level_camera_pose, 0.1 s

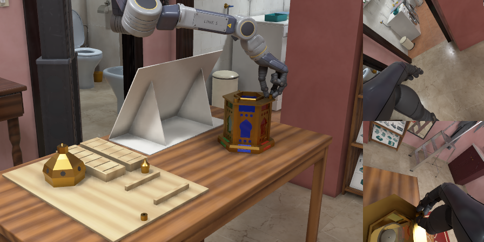R 280 376 1353, 0 100 0, 96 1 29, 6, tips 14 35 124, 24 56 126, 6 57 125, -9 40 58, -21 41 52. L -97 199 2167, 0 100 0, -48 0 -88, 96, tips 15 12 123, 21 -106 124, 4 -106 125, -13 -107 122, -28 -104 102. Base. Camera 553, 0 33 94, 100 -1 0
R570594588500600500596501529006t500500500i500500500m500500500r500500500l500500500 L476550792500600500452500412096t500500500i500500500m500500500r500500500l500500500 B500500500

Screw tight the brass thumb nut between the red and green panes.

R570594589499600500600501496000t502512496i499494498m499495498r499501499
